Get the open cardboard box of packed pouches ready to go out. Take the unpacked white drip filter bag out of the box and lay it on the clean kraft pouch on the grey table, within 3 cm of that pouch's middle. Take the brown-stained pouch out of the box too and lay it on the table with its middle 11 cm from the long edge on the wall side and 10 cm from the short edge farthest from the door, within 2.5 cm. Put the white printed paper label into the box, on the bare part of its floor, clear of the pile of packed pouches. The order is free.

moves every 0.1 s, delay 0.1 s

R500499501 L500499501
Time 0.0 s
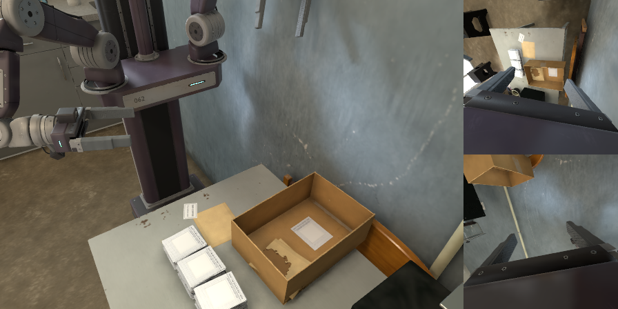C539 R442598401598507518482501598110e384543427 L530566459485590459593527526110e489514524

R500500505498498503500 L503501499499504498500
R501501511494495507492 L507504495499509494497
R501501516491492512500 L513506490498516490500
R499501520488490516484 L518508486498522486494
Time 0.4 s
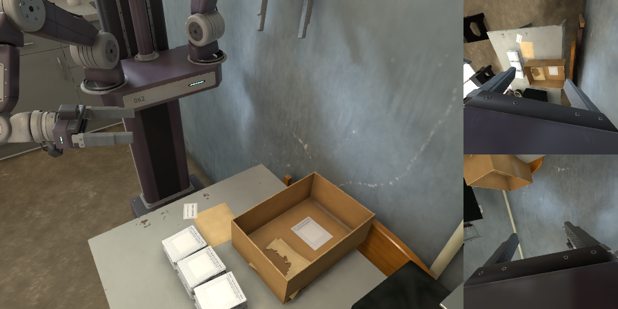C539 R442598403596515522477505597102e384541428 L531567458486591460596522517107e490515523

R494502521484487520500 L522511481498527483500
R488503521481485522477 L523514477498531480492
R481503518478483523500 L524516475498534479500
R476503514476481524475 L523516473499536479489
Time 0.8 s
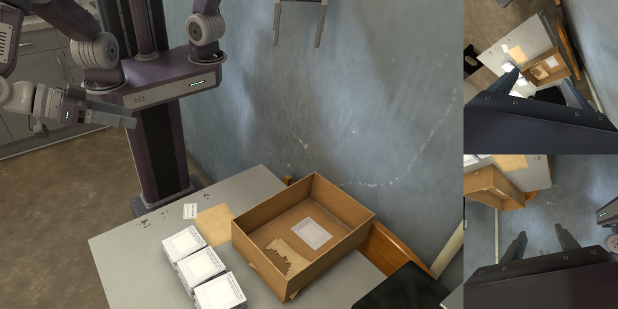C539 R438600412582548531456518588063e389529438 L541572449493592462597497475093e497518517

R471502507474480523500 L521517472500536479500
R469501500474480522478 L520518471500536479490
R467500494474479521500 L518518469500536479500
R467500488473479521485 L516519468501536479490
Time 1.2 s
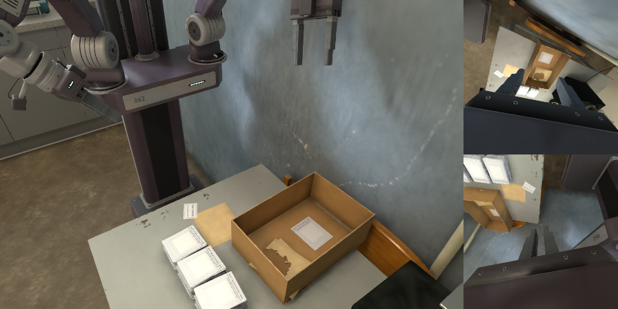C539 R426601413552582526426527562015e394520452 L550580436502593464566472430072e503524507

R469499483473478520500 L514520468501536479500
R472498479473478519500 L512521467501536479492
R476496477473478517500 L510522466502537479500
R481496476474479516500 L508524465503537479496
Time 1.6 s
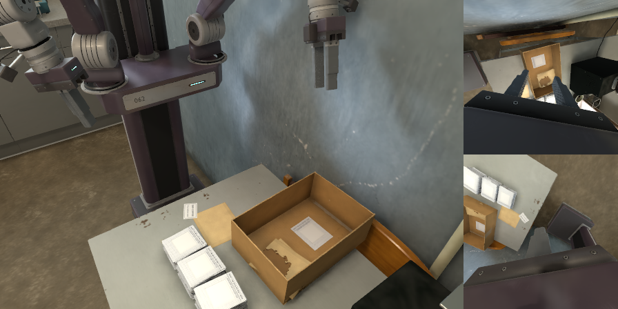C539 R414600405522598501405521524000e397515464 L556589422510593464510463408054e508531497

R487496479476481514500 L505525464504536479500
R493495483479484511500 L502527464504536480500
R497495488483487508500 L499528464504536480500
R500496492487490506500 L495529464504534481500
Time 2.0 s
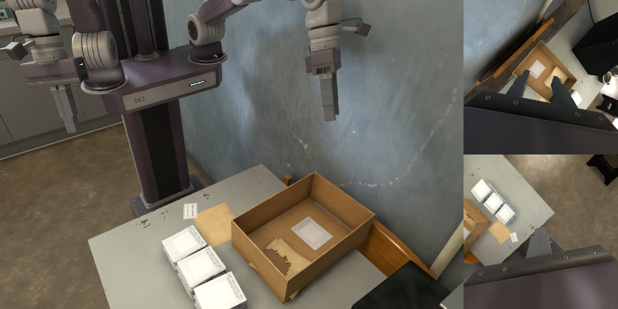C539 R409598396507596472400506494000e398513475 L557601407517591462452474416050e510543486

R501497496492494504500 L492528467504531483500
L490527470503527485500
L490523476502521488500
R500500502500500500500 L490519483501515492500
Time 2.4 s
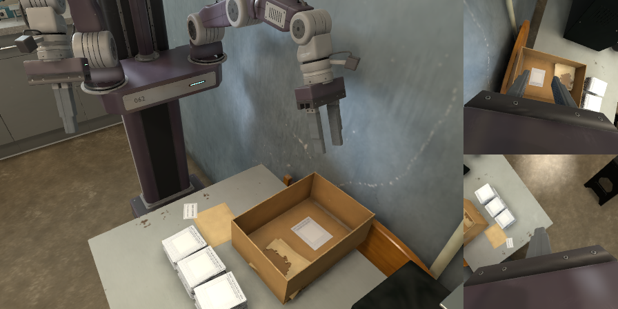C539 R410598394505593463401500486000e397513479 L554613393521589460417495444050e509555477

L492511490501509496500
L496504496
R500499501
hold
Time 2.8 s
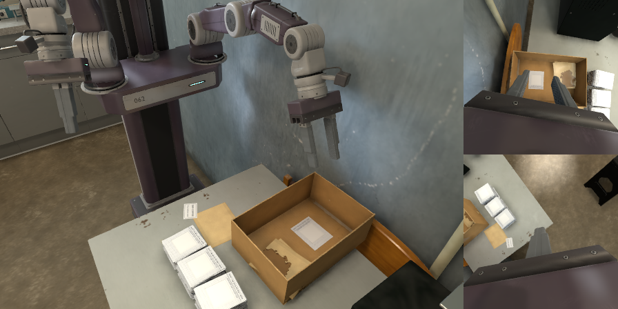C539 R410598395505593463401500486000e397513479 L552618389522588459411500454050e507560474

hold
hold
L500499502
R499499502 L500498503
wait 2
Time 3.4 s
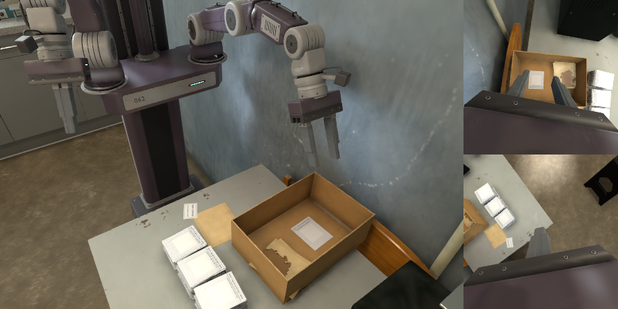C539 R409598395505593463401500486000e397513479 L552617390522588459411500454050e507560474

hold
hold
R500501501 L499501501
R500507501e500508501 L499507501e499505501
R499515501e500517501 L500514501e499515501
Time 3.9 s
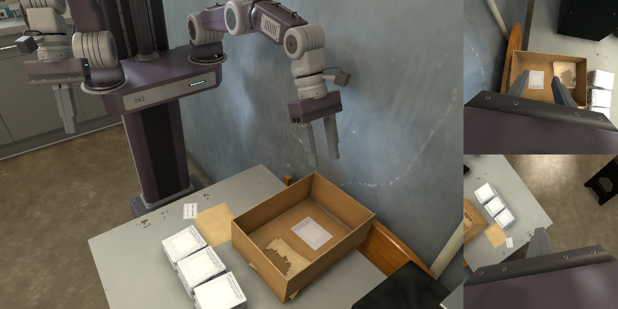C539 R410598395505593463401500486000e397513479 L552618390522588459411500454050e507559474

R499521501e500522500 L500521502e500521500
R500525501e500522499 L500526501e500521500
R500524501e500521499 L500524501e500520500
R500521502e500521500 L500520501e500520500
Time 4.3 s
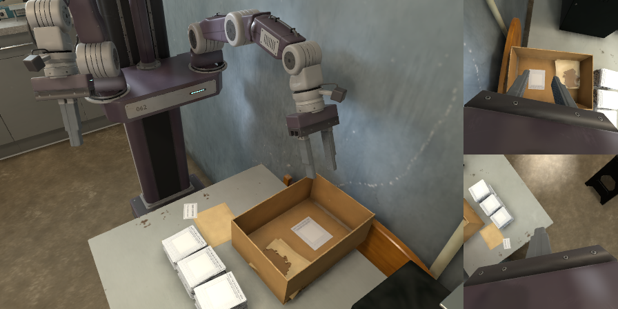C539 R409608395505593463401500486000e397520479 L552628390522588459411500454050e507567474

R500520501e500521500 L499519501e500520500
R500519501e500521501 L499519501e500520500
R500519501e500521501 L500519501e500520500
R500519501e500521501 L500519501e500520500
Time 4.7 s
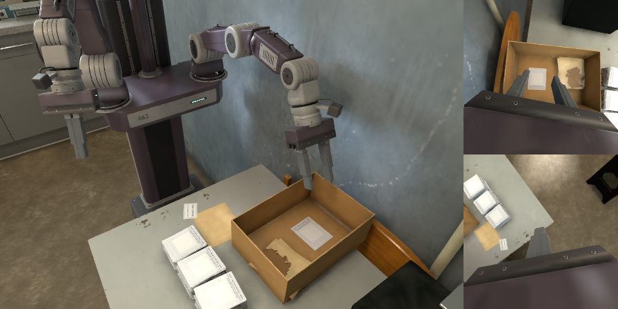C539 R409617395505593463401500486000e397529479 L552637390522588458411500454050e507575474

R499519501e500521500 L500520501e500521500
R499516501e500521501 L500517501e500521500
R500510501e500518503 L500510501e500518500
R500503501
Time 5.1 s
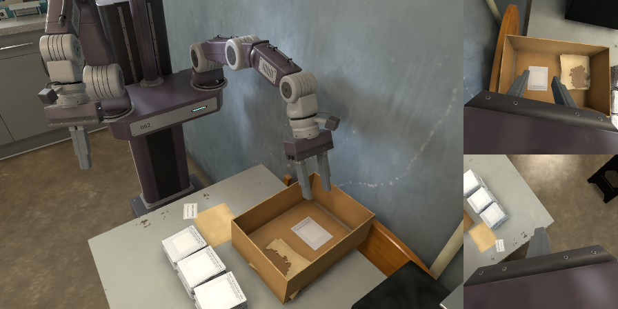C539 R409625395505593463401500486000e397538479 L552645390522588458411500454050e507584474

hold
hold
hold
hold
L499509501
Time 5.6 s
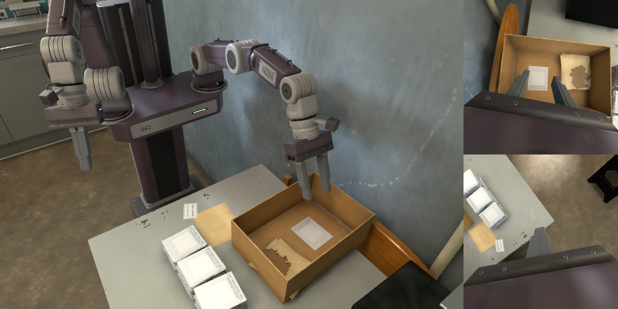C539 R409625395505593463401500486000e397540479 L552645390522588459411500454050e507587474

L500519500
L500529499
L501537499
L500544498
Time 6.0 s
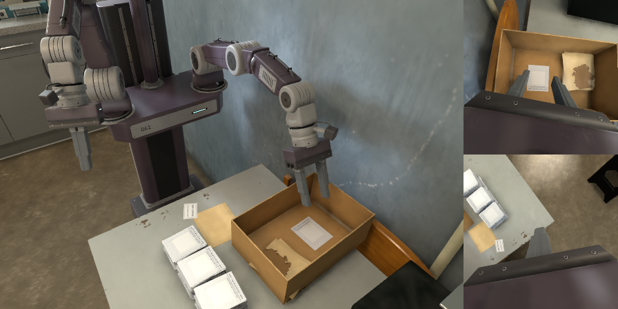C539 R409625395505593463401500486000e397540479 L552652389522588459411500454050e508589474

L500546498499500499500
L500541498
L500532499
L500522500
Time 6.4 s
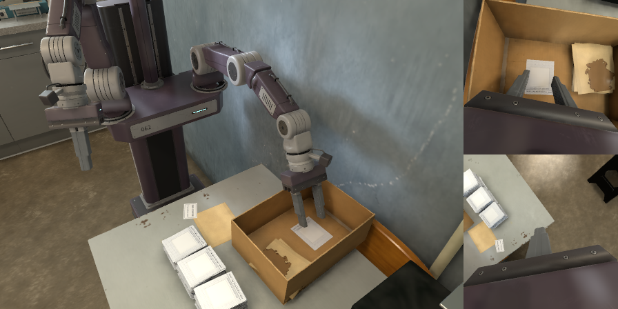C539 R409625395505593463401500486000e397540479 L552671388522588458411500454050e508596472

L500514500
L500507500
hold
hold
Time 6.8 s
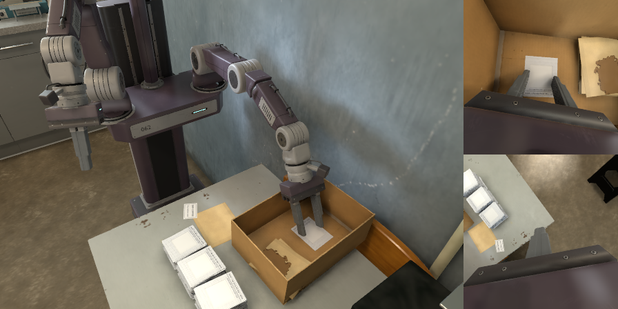C539 R409625395505593463401500486000e397540479 L552678388522588458411500454050e509601471

hold
L500502501500500500492
hold
hold
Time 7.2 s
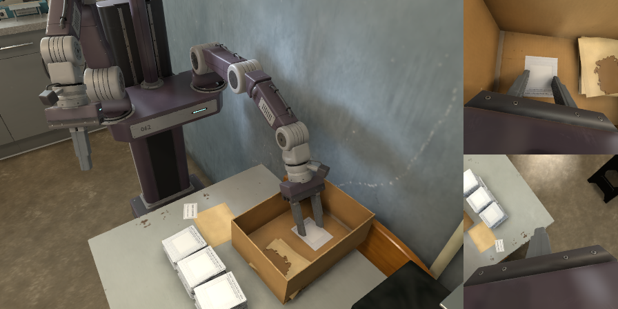C539 R409625395505593463401500486000e397540479 L552678387522588458411500454046e509601471

L500502502501500501492
hold
L500502502500500500492
hold
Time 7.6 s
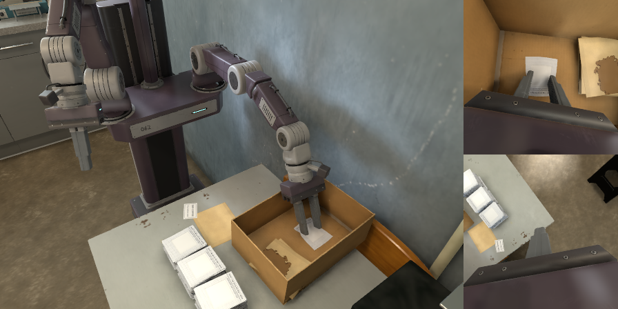C539 R409625395505593463401500486000e397540479 L552678387522588458411500454027e509602471

L499502501501500500492
hold
L499502502500500500492
hold
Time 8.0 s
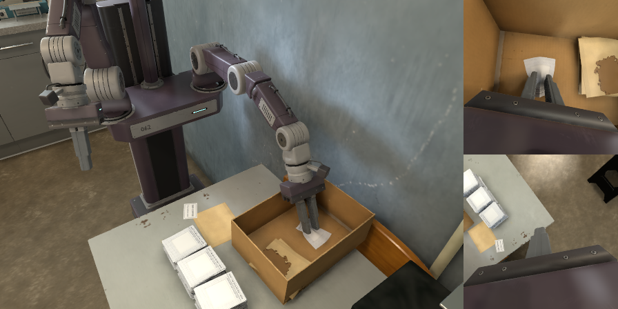C539 R409625395505593463401500486000e397540479 L552678387522588458411501454011e509602471

L500502502501500501495
L500502502501500501500
L500502502500500500497
L500502502500500500500
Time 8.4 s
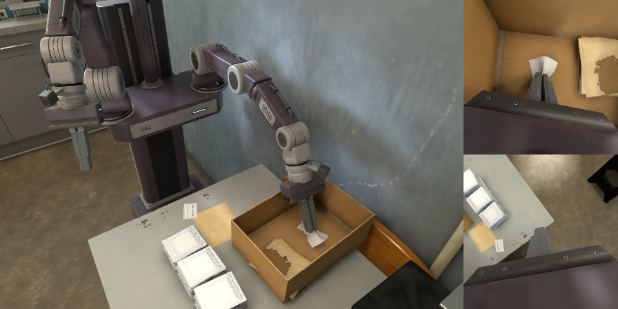C539 R409625395505593463401500486000e397540479 L552678387522588458411500454002e509602471

hold
L500497502
L499489502
L499475502
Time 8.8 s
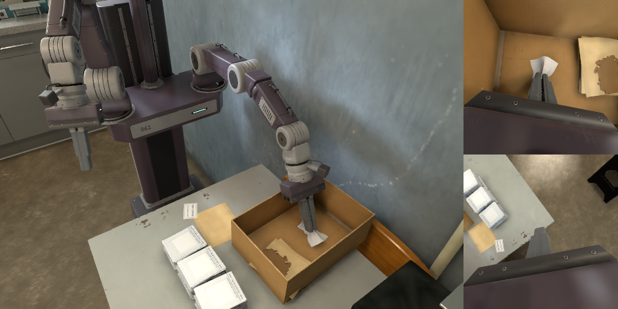C539 R409625395505593463401500486000e397540479 L552677388522588458411500454002e509601471

L498461503
L497453504
L497449505
L498452504
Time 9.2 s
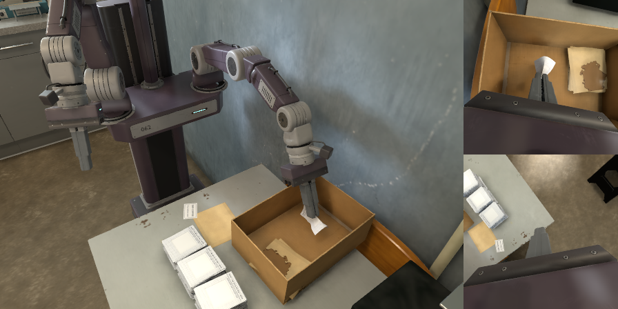C539 R409625395505593463401500486000e397540479 L552661389522588458411500454002e508592473

L499458503
L499471503
L499486502
hold
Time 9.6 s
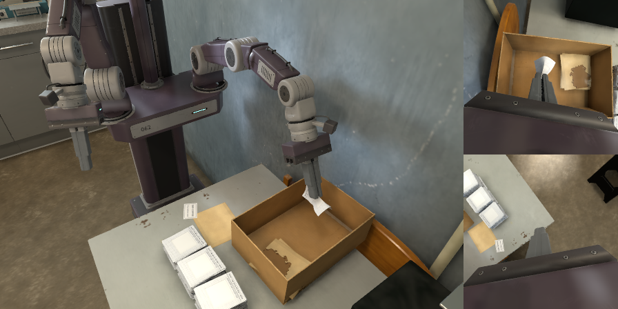C539 R409625395505593463401500486000e397540479 L551646389522588458411500454002e507585475

hold
hold
hold
L488498502500502500500
L475496503500504500500
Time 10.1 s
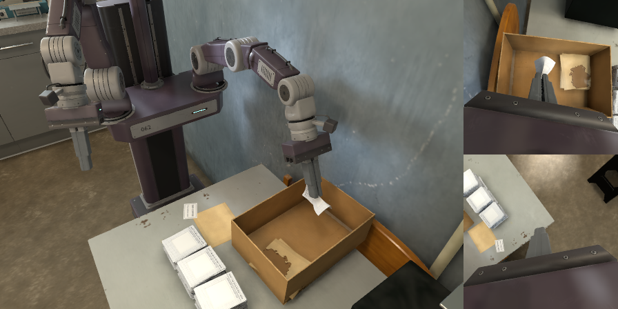C539 R409625395505593463401500486000e397540479 L551646389522588458411500454002e507585475

L462494505501506500500
L454494507502507501500
L450494507502508501500
L449494507502509501500
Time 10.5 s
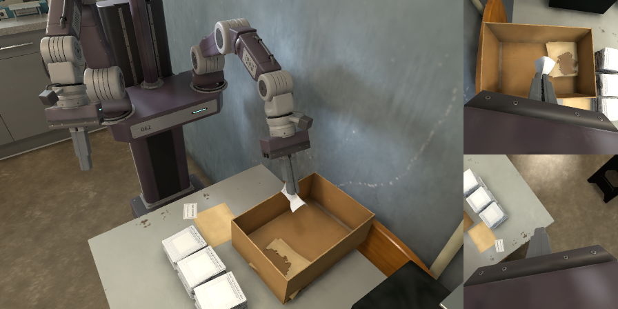C539 R409625395505593463401500486000e397540479 L534644391518589457408501462002e500574478

L448494507503509502500
L448494507503509502500
L448495507503510501500
L449497507504510501500
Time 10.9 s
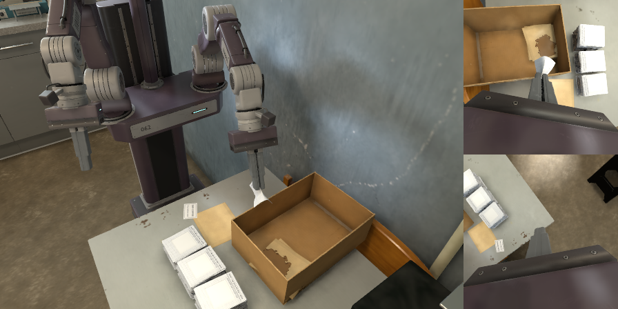C539 R409625395505593463401500486000e397540479 L512641393512590458403501474002e490565481

L450504507504510502500
L453515507503510502500
L464529506503508501500
L475540504503505501500
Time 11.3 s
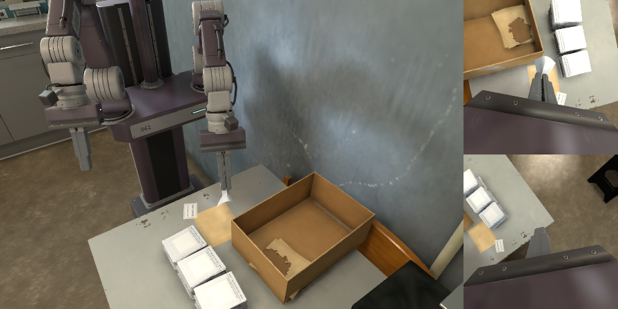C539 R409625395505593463401500486000e397540479 L492646396505592462401501488002e482562482

L487547503503503501500
L496548502
L500546502501500500500
L500540501
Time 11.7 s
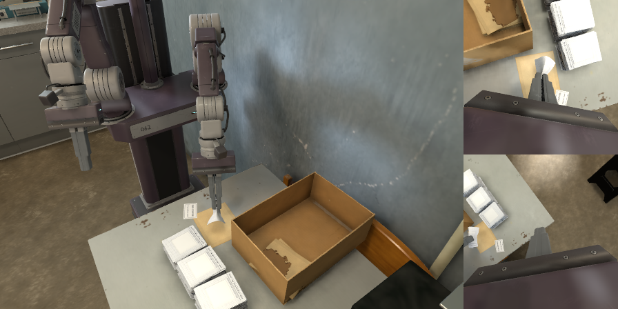C539 R409625395505593463401500486000e397540479 L487666397503594466400500492002e480569476

L500530501500500500500
L500520501
L501509501
L501503501
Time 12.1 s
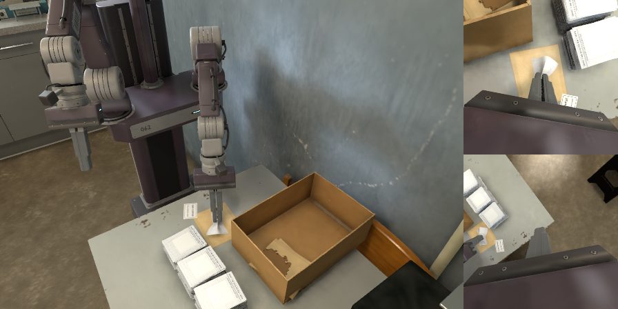C539 R409625395505593463401500486000e397540479 L487677396503594466400500492002e481576472

hold
hold
L500499501
hold
L500499501500500500540
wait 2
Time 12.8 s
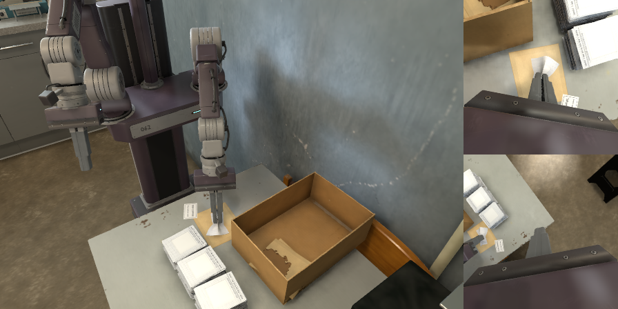C539 R409625395505593463401500486000e397540479 L487678396503594466400500492002e481577471

hold
hold
hold
L500494502
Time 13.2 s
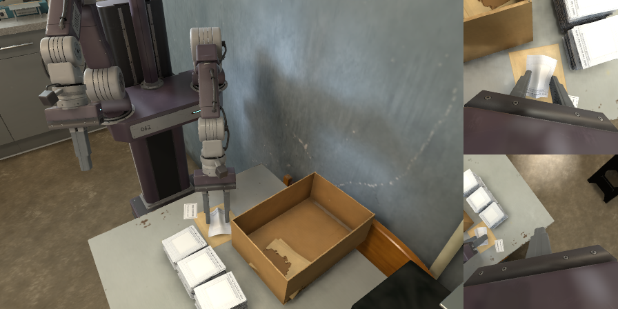C539 R409625395505593463401500486000e397540479 L487678396503594466400500492042e481577471

L499486502
L498476503500501500500
L496467505
L489465509501502500495
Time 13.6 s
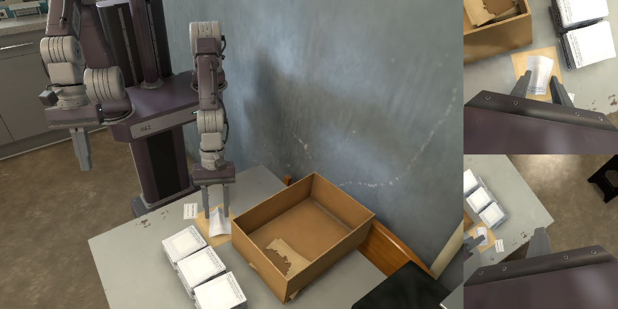C539 R409625395505593463401500486000e397540479 L486671397503594466400500492042e481573473

L478469514501504500500
L470479518501507500492
L466490519501508500492
L468498517501507500494
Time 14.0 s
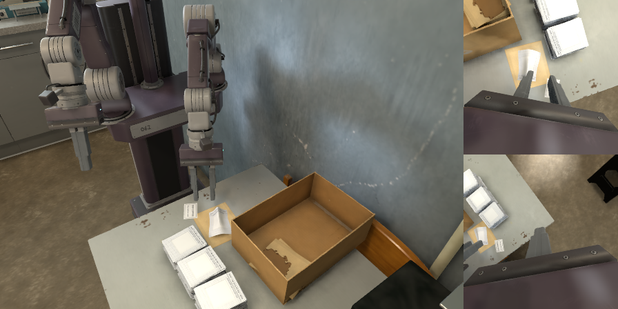C539 R409625395505593463401500486000e397540479 L477660403501594467400501499029e477564480

L474501514501506501500
L483501509500504501500
hold
L499500502
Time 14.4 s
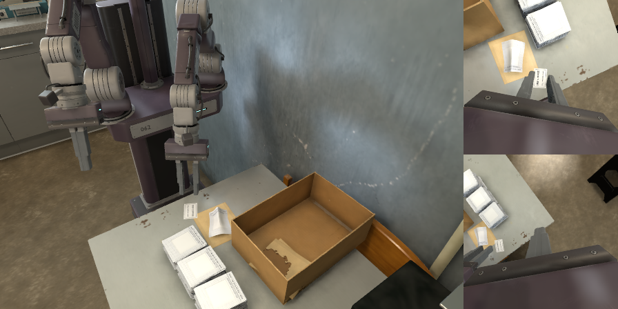C539 R409625395505593463401500486000e397540479 L467660407498594467400501507028e472561483

hold
hold
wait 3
L501499500
hold
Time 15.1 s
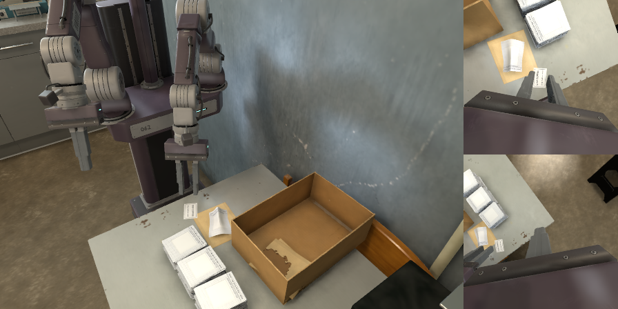C539 R409625395505593463401500486000e397540479 L467660407498594467400500507028e472561483

hold
hold
L500507502500500500497
L499517502500500500496
L499525502
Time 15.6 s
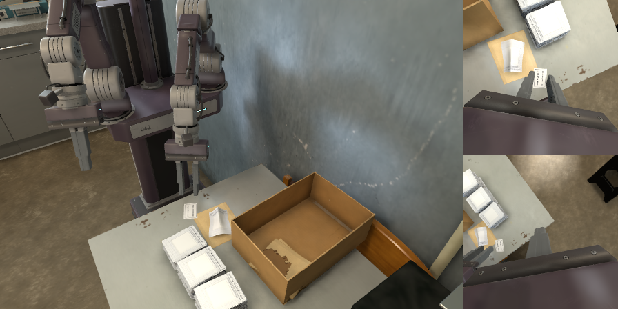C539 R409625395505593463401500486000e397540479 L467661407498594467400500507028e472562483

L499529501
L499529502
L500526502
L500519502
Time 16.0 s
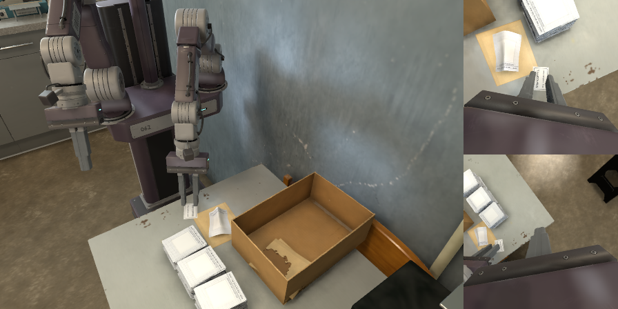C539 R409625395505593463401500486000e397540479 L466673408498595468400500507024e472567478

L500512501500501500500
L500505501
hold
L500501502
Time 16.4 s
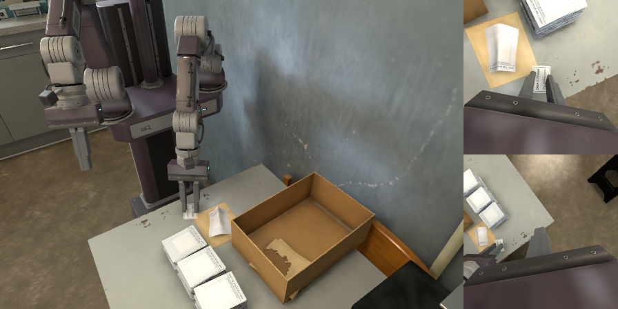C539 R409625395505593463401500486000e397540479 L466679408498595468400500508024e471570475

hold
L500501501500500500492
hold
L501501501500500500492
L501501502500500500493
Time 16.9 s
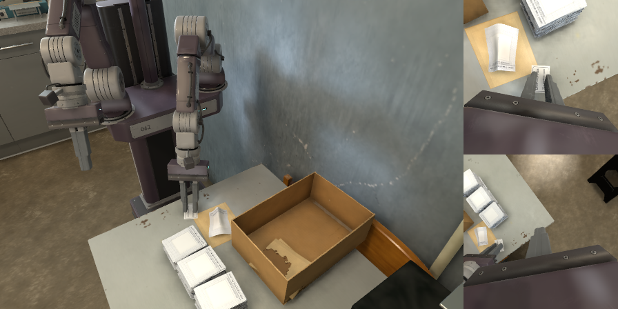C539 R409625395505593463401500486000e397540479 L466679408498594467400500508017e471570476

hold
L500501501500500500496
hold
L501501501501500500497
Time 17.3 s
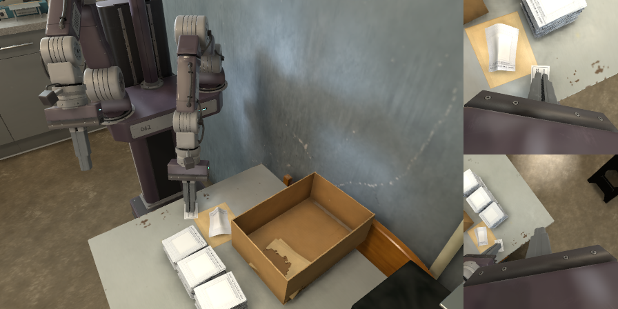C539 R409625395505593463401500486000e397540479 L466679408498594467400500508002e471570476

hold
hold
L500498501
L500491501
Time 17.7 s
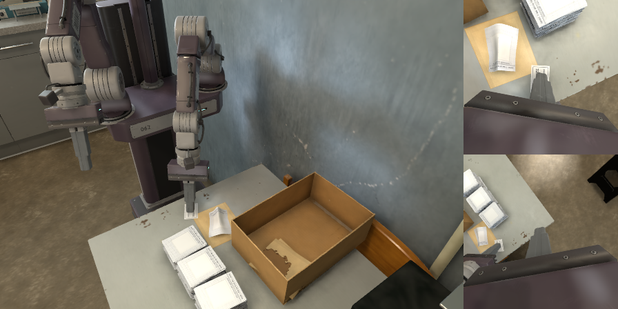C539 R409625395505593463401500486000e397540479 L466679408498595468400500508000e471570475

L500481501
L501473501
L501469502
L500470501
